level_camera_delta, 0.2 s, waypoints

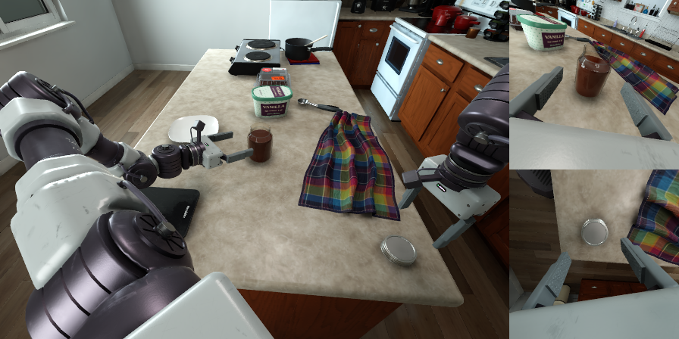R 349 414 285, -1 100 0, -26 0 97, 88. L -51 444 602, 80 17 58, 59 0 -81, 104. Camera 1454, 0 68 73, 100 0 0

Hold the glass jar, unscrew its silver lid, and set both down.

R500500500500500500500 L472471480500500500500
